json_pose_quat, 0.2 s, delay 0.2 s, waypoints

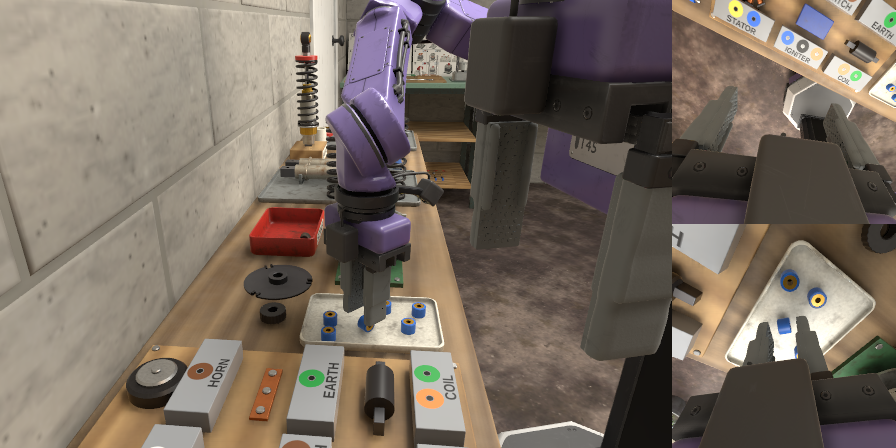R 472 39 39, 0 0 -100, 48 -87 0, 27. L 451 329 241, 0 1 -100, 0 -100 -1, 94. Base. Camera 592 517 352, -16 -91 -38, -98 18 -1
{"right": {"position": [0.472, 0.039, 0.039], "rotation": [0.000, 0.968, 0.250, 0.001], "gripper": 0.027}, "left": {"position": [0.451, 0.329, 0.241], "rotation": [0.003, -1.000, 0.001, 0.000], "gripper": 0.094}, "base": [0.000, 0.000, 0.000]}

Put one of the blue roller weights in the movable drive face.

{"right": {"position": [0.471, 0.039, 0.029], "rotation": [-0.001, 0.967, 0.256, 0.000]}, "left": {"position": [0.451, 0.329, 0.242], "rotation": [0.000, -1.000, 0.000, 0.000]}, "base": [0.000, 0.000, 0.001]}
